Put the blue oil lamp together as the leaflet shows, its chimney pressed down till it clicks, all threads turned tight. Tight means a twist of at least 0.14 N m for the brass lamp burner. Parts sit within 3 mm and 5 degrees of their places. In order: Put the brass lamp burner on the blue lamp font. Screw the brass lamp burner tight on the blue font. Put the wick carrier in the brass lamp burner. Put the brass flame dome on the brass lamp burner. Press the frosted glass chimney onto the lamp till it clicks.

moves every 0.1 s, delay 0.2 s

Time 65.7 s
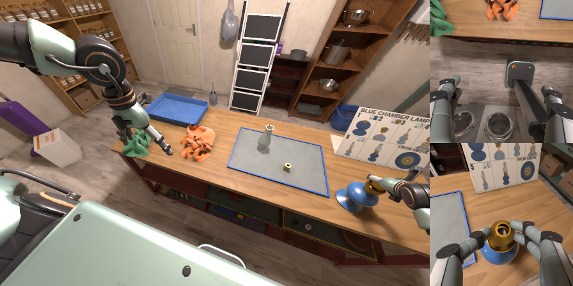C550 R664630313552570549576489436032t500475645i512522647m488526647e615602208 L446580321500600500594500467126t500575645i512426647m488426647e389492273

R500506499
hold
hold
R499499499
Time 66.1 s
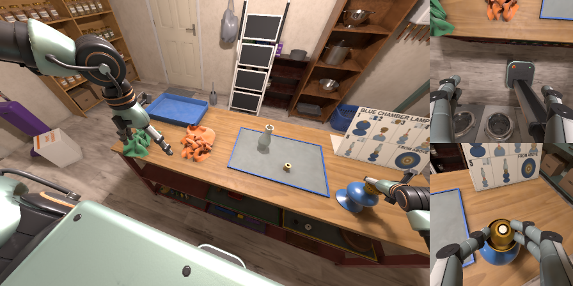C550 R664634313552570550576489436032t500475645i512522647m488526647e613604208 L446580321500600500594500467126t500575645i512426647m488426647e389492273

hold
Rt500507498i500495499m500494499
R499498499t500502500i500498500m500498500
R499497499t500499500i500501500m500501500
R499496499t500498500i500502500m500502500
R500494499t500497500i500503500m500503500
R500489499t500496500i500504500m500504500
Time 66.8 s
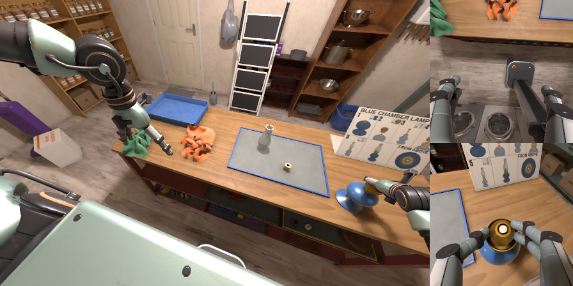C550 R664634313552570550576489436035t500473646i512523647m488528647e613604208 L446580321500600500594500467126t500575645i512426647m488426647e389492273

R498483500t500489500i500514500m500511500
R491478506501497500500t500487500i500515500m500512500
R483475513502495500500
R475472520503493500500
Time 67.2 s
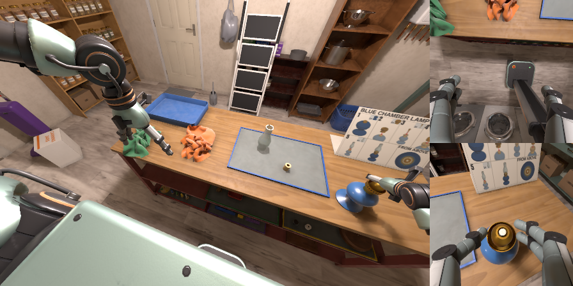C550 R663628313552570550577489437050t500466646i512532647m488535647e615602208 L446580321500600500594500467126t500575645i512426647m488426647e389492273

R470472525503491501500
R466475528504491501500
R464480529504491502500
R463484530504490502500
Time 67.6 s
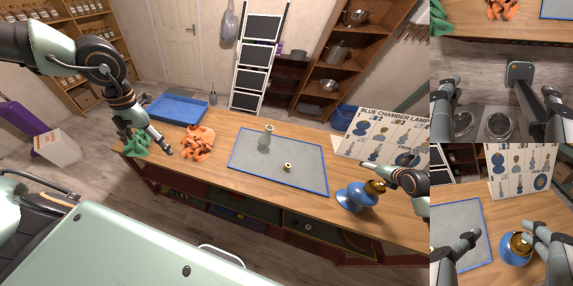C550 R652617323545568558583492445065t500459646i512540647m488541647e614604214 L446580321500600500594500467126t500575645i512426647m488426647e390492273

R463489531504490502500
R462493532504490503500
R462497531503490503500
R463500531503490502500
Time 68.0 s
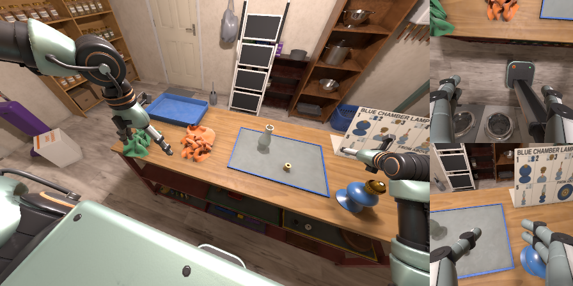C550 R635611338533565568591498458065t500458646i512540647m488541647e604612228 L446580321500600500594500467126t500575645i512426647m488426647e390492273

R463502532503490502500
R463504531502489502500
R463507531502489501500
R462509531502489501500
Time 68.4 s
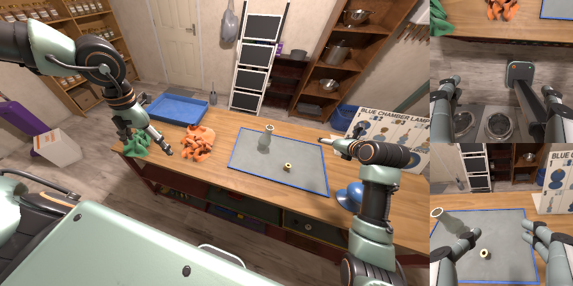C550 R621611350522563574596502471065t500458646i512540647m488541647e590617242 L446580321500600500594500467126t500575645i512426647m488426647e390492273

R463510531501489501500
R463511531501489500500
R464512531502489500500
R464514530502488499500
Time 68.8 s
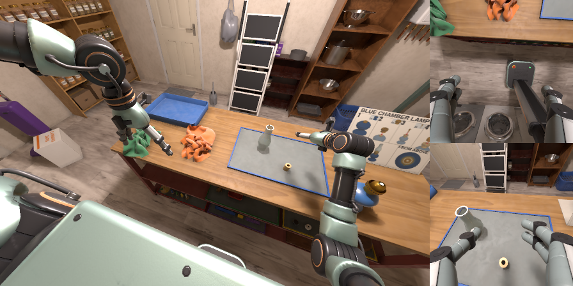C550 R602616366506562578599504489065t500458646i512540647m488541647e577617253 L446580321500600500594500467126t500575645i512426647m488426647e390492273

R464514530501488499500
R467513528501489499500
R470511525501490498500
R477509519501492498500
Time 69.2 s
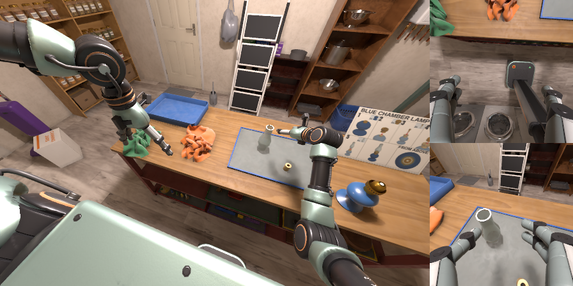C550 R586622380493561579600502507065t500458646i512540647m488541647e567614262 L446580321500600500594500467126t500575645i512426647m488426647e390492273

R485506512501494499500
R492503505
R498500500
hold
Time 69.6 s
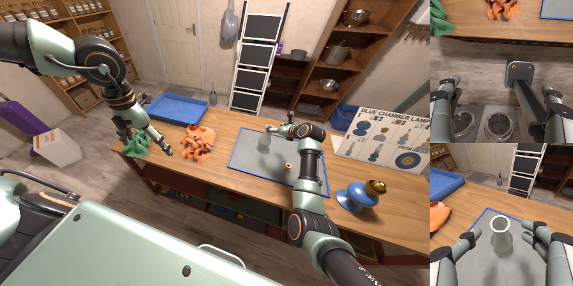C550 R576627388486560578598500518065t500458646i512540647m488541647e563610268 L446580320500600500594500467126t500575645i512426647m488426647e390492273

hold
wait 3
R502499499
hold
hold
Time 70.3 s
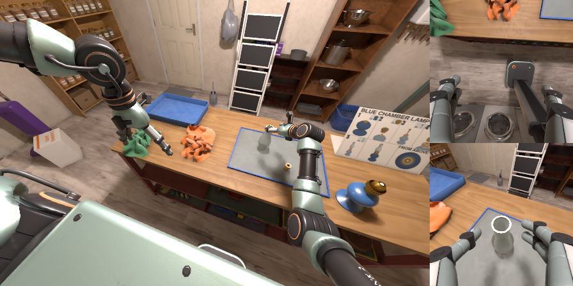C550 R576627389486560579598500518065t500458646i512540647m488541647e563610268 L446580321500600500594500467126t500575645i512426647m488426647e390492273

hold
R499504504t500505500i500495500m500495500
R497510509
R496515510t500505500i500495500
R497519508t500505500i500495500m500495500
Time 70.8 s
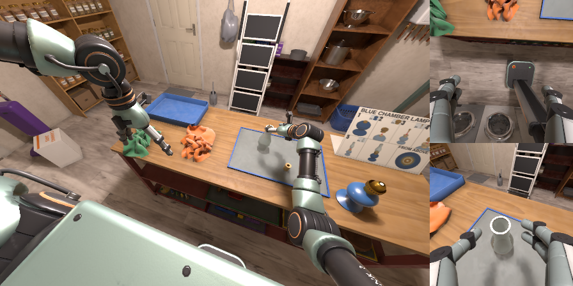C550 R576628391486560579598500518061t500460646i512538647m488540647e563609269 L446580321500600500594500467126t500575645i512426647m488426647e390492273

R498520508t500505500i500495500m500495500
R498519507t500505500i500495500m500494500
R499516503t500505500i500494500m500494500
R500512500t500505500i500494500m500494500
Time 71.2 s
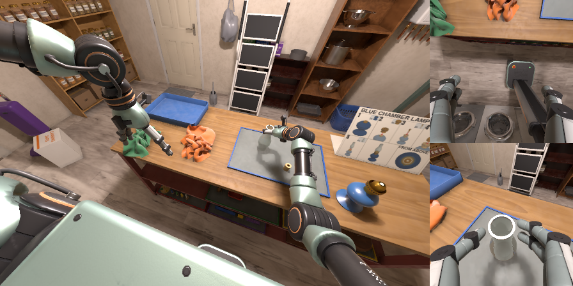C550 R575636394486560578598500518051t500466646i512533647m488535647e563607271 L446580321500600500594500467126t500575645i512426647m488426647e390492273

R501508498t500505500i500494500m500494500
R501504498t500506500i500494500m500494500
R500502498t500506500i500494500m500494500
Rt500506498i500495498m500494498
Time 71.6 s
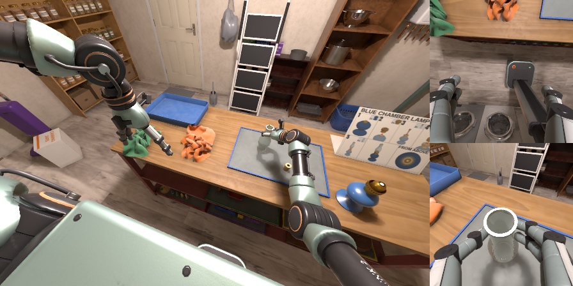C550 R574642396486560579598500518038t500472646i512526647m488528647e563606272 L446580320500600500594500467126t500575645i512426647m488426647e390492273

Rt500518493i500486495m500485495
R500501499t500529487i500477491m500477491
Rt500532486i500475491m500475491
Rt500531486i500475491m500474491
R500499498
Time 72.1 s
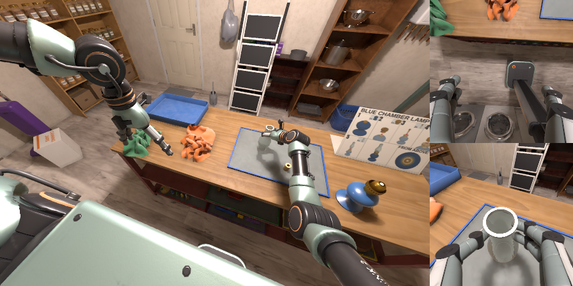C550 R574642396486560579598500518034t500474645i512524646m488526647e563606272 L446580321500600500594500467126t500575645i512426647m488426647e390492273

R500495498
R501489497
R507478493501503502500
R514470486502507504500
R520463479502510505500
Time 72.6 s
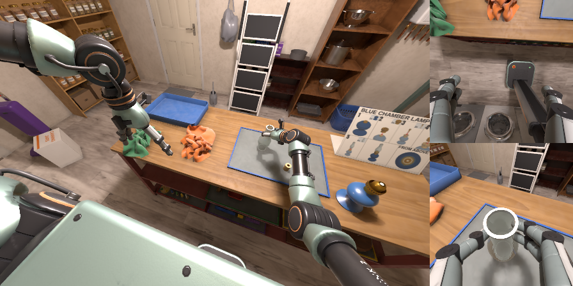C550 R574641395486561578598500518033t500475645i512524646m488526647e563606272 L446580320500600500594500467126t500575645i512426647m488426647e389492273

R524460475502511505500
R526460474501512505500
R527463473501512505500
R529465472501512504500
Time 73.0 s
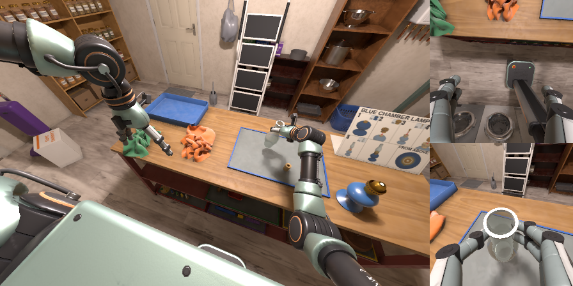C550 R581628389492558581600506506033t500475645i512524646m488526647e564611266 L446580320500600500594500467126t500575645i512426647m488426647e389492273

R530467470501512503500
R531468469501511503500
R532470468500511503500
R533472467500512502500
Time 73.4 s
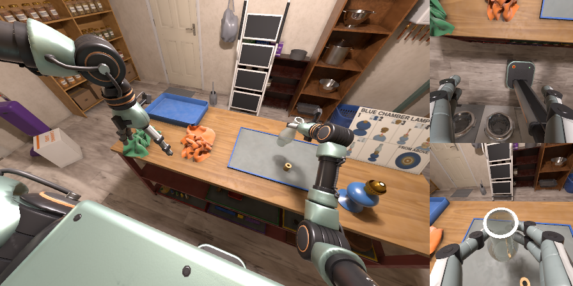C550 R593613377503557582599512488033t500475645i512524646m488526647e569615260 L446580321500600500594500467126t500575645i512426647m488426647e390492273

R534475466500512501500
R535477465500511500500
R535480466500510500500
R535482465500510500500
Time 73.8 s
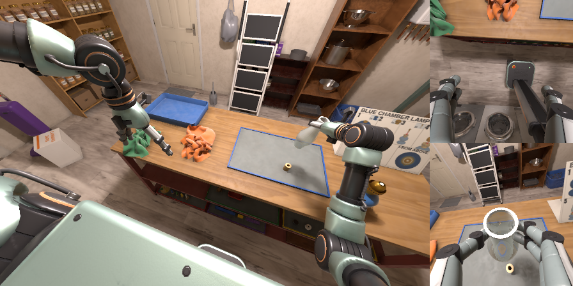C550 R610599361517557581594516469033t500475645i512524646m488526647e581615254 L446580321500600500594500467126t500575645i512426647m488426647e389492273

R536484464500511499500
R536486464499511499500
R536489464498511498500
R537491463498511497500
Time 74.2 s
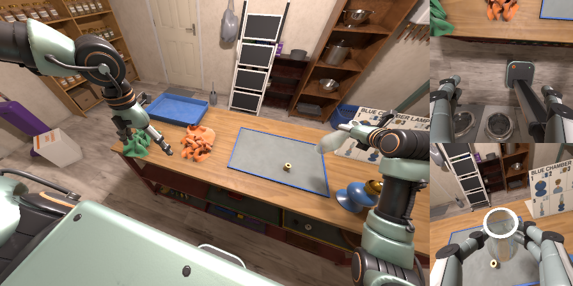C550 R626591346530557577588515454033t500475645i512524646m488526647e598612243 L446580321500600500594500467126t500575645i512426647m488426647e389492273

R537494463497511497500
R537496463496511497500
R536499464496511497500
R534502465496511497500
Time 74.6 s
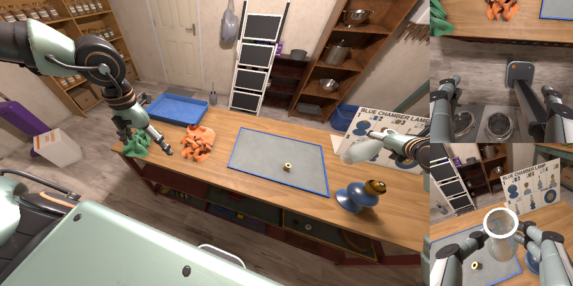C550 R642588330544558569579510440033t500475645i512524646m488526647e615602227 L446580321500600500594500467126t500575645i512426647m488426647e389492273

R530505469495510497500
R523505476496508497500
R515504483497506498500
R507501492
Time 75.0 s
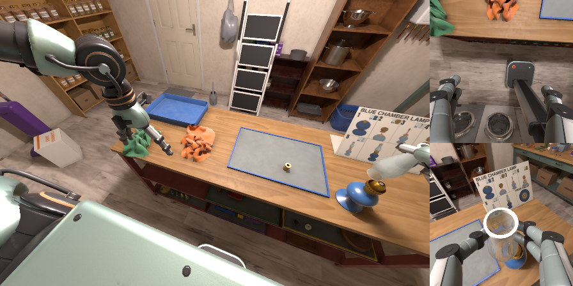C550 R658590316557560557569503428033t500475645i512524646m488526647e625588211 L446580321500600500594500467126t500575645i512426647m488426647e389492274

hold
R499499499
hold
hold
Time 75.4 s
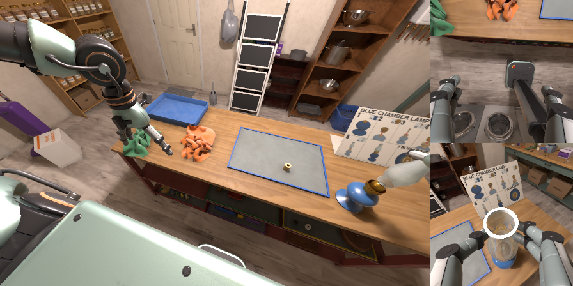C550 R662591312561560552565500424033t500475645i512524646m488526647e627583206 L446580321500600500594500467126t500575645i512426647m488426647e389492273

R499498498
R501502500
R504508502499500501500
R505513503498501502500
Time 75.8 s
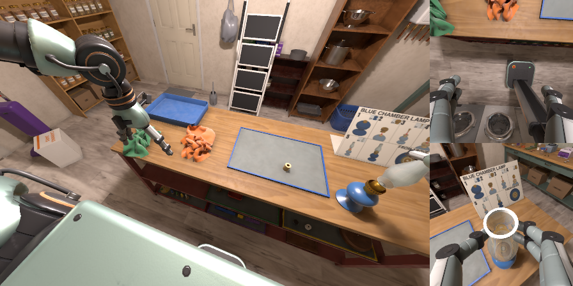C550 R662591311561560552565500424033t500475645i512524646m488526647e627583206 L446580321500600500594500467126t500575645i512426647m488426647e389492273

R503516502
R501516501
R500515499
R498512498
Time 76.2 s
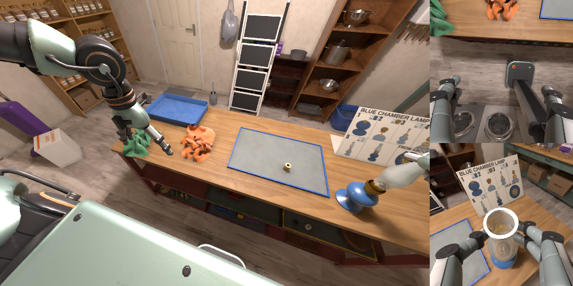C550 R664597313560562550564500424033t500475645i512524646m488526647e625589209 L446580321500600500594500467126t500575645i512426647m488426647e389492273

R498511498
R499508499
hold
R499499499
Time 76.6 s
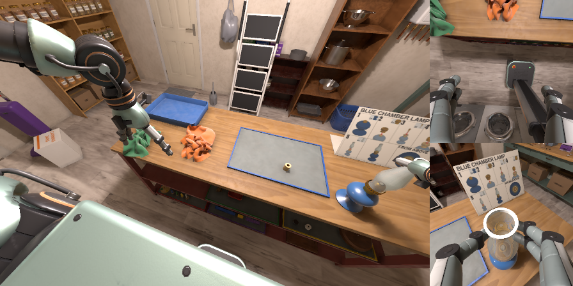C550 R664604313560562550564500424033t500475645i512524646m488526647e623592208 L446580321500600500594500467126t500575645i512426647m488426647e389492273

hold
hold
hold
hold
R498498499
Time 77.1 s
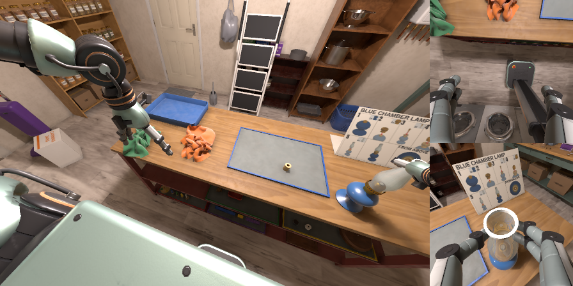C550 R664605313560562550564500424033t500475645i512524646m488526647e622593208 L446580321500600500594500467126t500575645i512426647m488426647e389492273

hold
R498498499
hold
hold
R499502498
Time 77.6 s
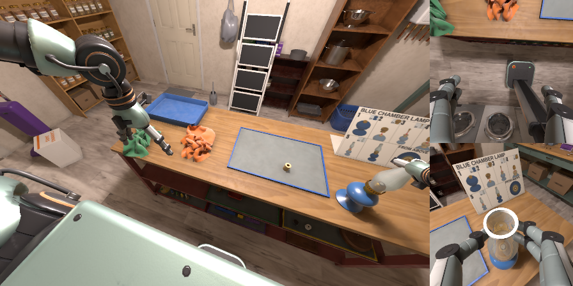C550 R664604313560562550564500424033t500475645i512524646m488526647e622593208 L446580321500600500594500467126t500575645i512426647m488426647e389492273

R499505499
R500507499
R500510498
R500512498
R501514499
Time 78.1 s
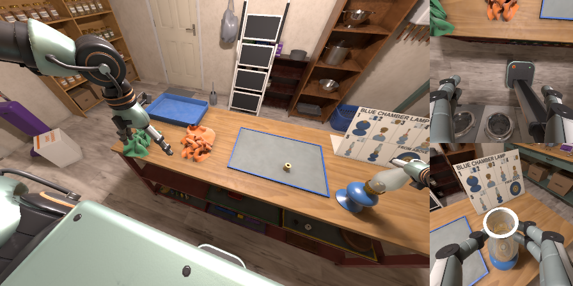C550 R664605313561561551565499424033t500475645i512524646m488526646e622594208 L446580321500600500594500467126t500575645i512426647m488426647e390492274

hold
hold
hold
R500506499
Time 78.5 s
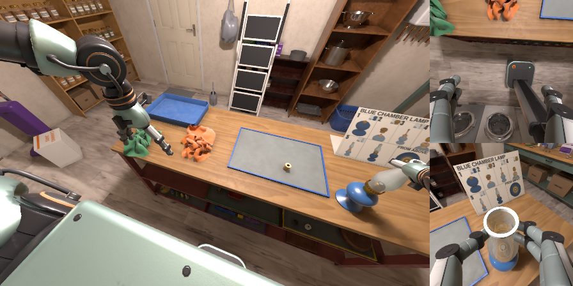C550 R665606314561560551565499424033t500475645i512524646m488526646e622594209 L446580321500600500594500467126t500575645i512426647m488426647e391492274

R500500499
R501497499
R500495499
hold
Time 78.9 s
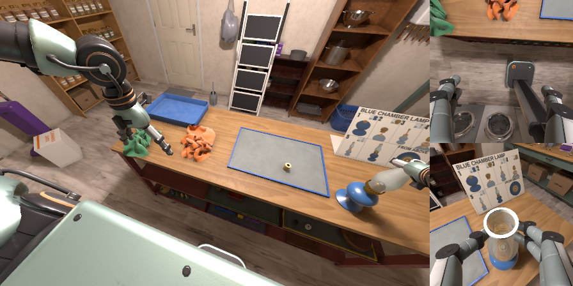C550 R664605313560562550564499424033t500475645i512524646m488526647e622594209 L446580321500600500594500467126t500575645i512426647m488426647e390492274

R498495498
hold
hold
R498497499t500524491i500481494m500480494
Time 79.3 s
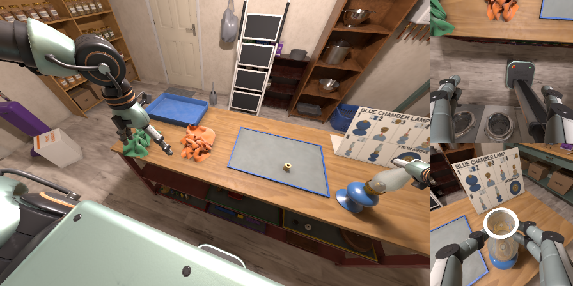C550 R664605313560563550564500423033t500475645i512524646m488526647e622593208 L446580321500600500594500467126t500575645i512426647m488426647e389492273

R498498498t500508498i500493499m500493499
Rt500499500i500501500m500501500
Rt500498500i500502500m500502500
R497496498t500497500i500503500m500503500
R494493496499501500500t500497500i500504500m500504500
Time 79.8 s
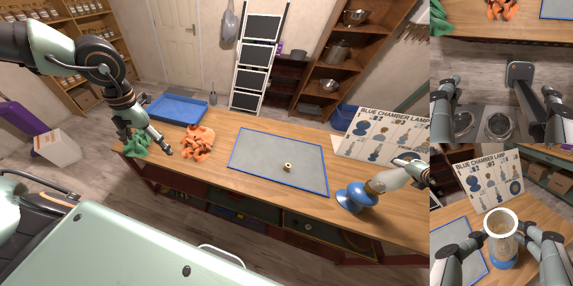C550 R664605313560562550564500424037t500473645i512526647m488527647e622593208 L446580321500600500594500467126t500575645i512426647m488426647e389492273

R487486492498503500500t500488500i500513499m500511499
R479478489498505499500t500481500i500523498m500518499
R473471486498507499500t500480500i500521499m500518499
R470468484499508499500i500513500m500513500
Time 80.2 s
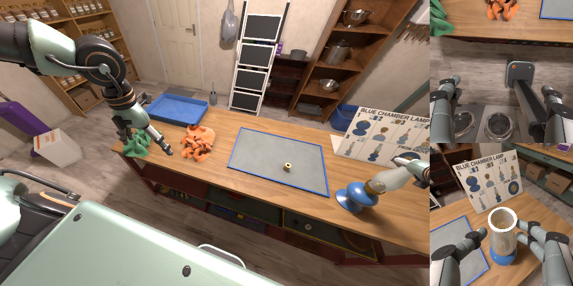C550 R660600311562563547562498422052t500465645i512534647m488535647e623592209 L446580321500600500594500467126t500575645i512426647m488426647e389492273

R470467484501508500500
R473470485501508501500i500501500
R480477487501506501500
R486484491501504501500
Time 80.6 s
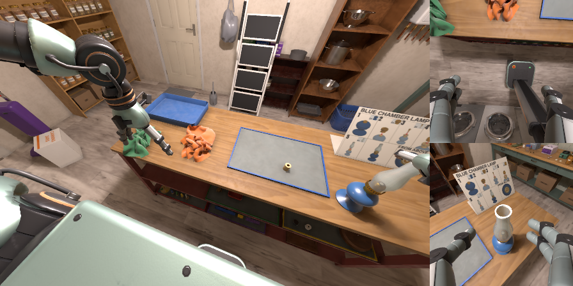C550 R648587305567562540553498415084t500449645i512551646m488550647e621595215 L446580321500600500594500467126t500575645i512426647m488426647e390492273

R493491494501503501500
hold
R500499499
hold
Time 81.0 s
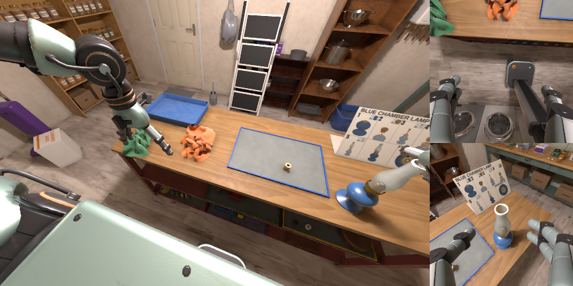C550 R643581302568562538549500413085t500449645i512551646m488550647e619598223 L446580321500600500594500467126t500575645i512426647m488426647e390492273

hold
hold
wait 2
R500500498
hold
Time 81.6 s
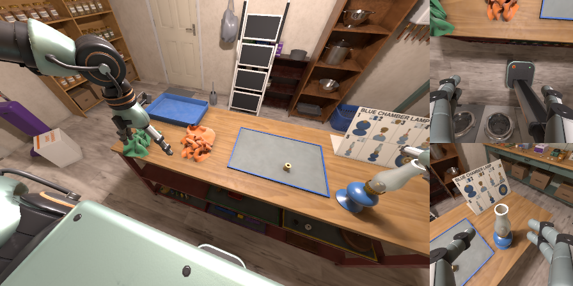C550 R643581302568563537548500412085t500449645i512551646m488550647e619598224 L446580321500600500594500467126t500575645i512426647m488426647e390492273

hold
R500499499
hold
hold
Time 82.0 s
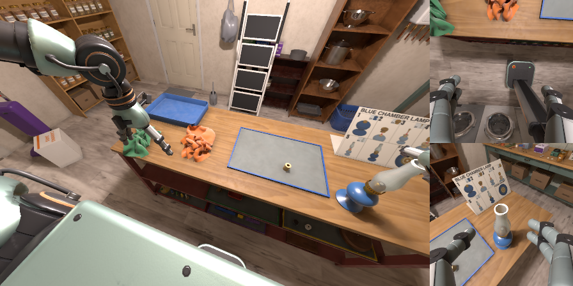C550 R643581302568563537548500412085t500449645i512551646m488550647e619598223 L446580321500600500594500467126t500575645i512426647m488426647e389492273

hold
hold
hold
hold
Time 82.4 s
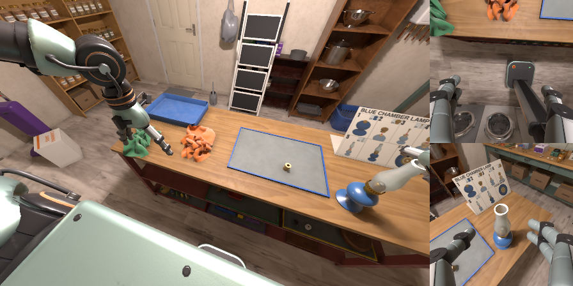C550 R643581302568563537548500412085t500449645i512551646m488550647e619598223 L446580321500600500594500467126t500575645i512426647m488426647e389492273

hold
hold
hold
hold
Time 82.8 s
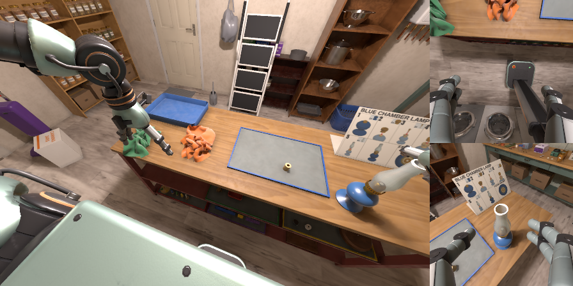C550 R643581302568563537548500412085t500449645i512551646m488550647e619598223 L446580321500600500594500467126t500575645i512426647m488426647e389492273

done
